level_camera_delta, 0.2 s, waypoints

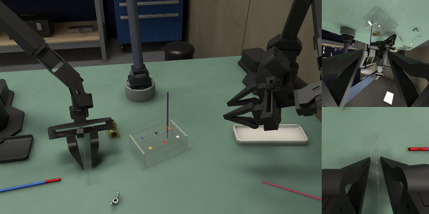R -186 539 512, 11 88 -47, -96 -3 -29, 19. L 152 393 537, -84 43 32, -34 4 -94, 46. Camera 552, 0 58 81, 100 1 0

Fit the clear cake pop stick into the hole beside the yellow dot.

R500500500500500500498 L500500500500500500500
